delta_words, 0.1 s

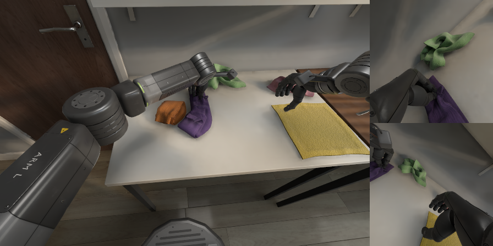R 345 354 378, 0 100 8, -2 -8 100, 52, tips 15 13 124, 21 80 125, 4 80 125, -13 81 122, -28 83 109. L 74 447 504, 0 100 -1, -6 -1 -100, 0, tips 15 -43 125, 22 -54 127, 3 -50 125, -13 -47 121, -28 -49 109. Base. Head -5 42. Camera 467, 1 79 61, 100 -1 0

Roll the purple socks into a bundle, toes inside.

R right 0 open 1t500500500i500501499m500501500r500500500l500500500 L right 1 up 9 near 3 tipaway 2 cw 1t504469484i497521491m501508496r500500500l500500500 B500500500
